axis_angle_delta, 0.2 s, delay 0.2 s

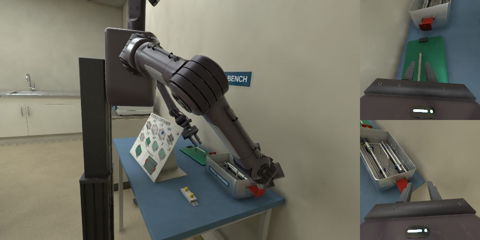R 564 -258 152, 62 63 -48, 78 -40 48, 41. L 453 317 81, 48 -59 -64, -88 -31 -37, 26. Base. Camera 84 -856 506, 19 96 -22, 98 -18 6

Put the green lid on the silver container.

right position: 0.1 0.0 0.0; rotation: 0.80 0.60 0.01 0.1
left position: 1.5 -0.9 -3.1; rotation: 0.37 -0.93 0.03 0.7
base: 0.0 0.0 0.0
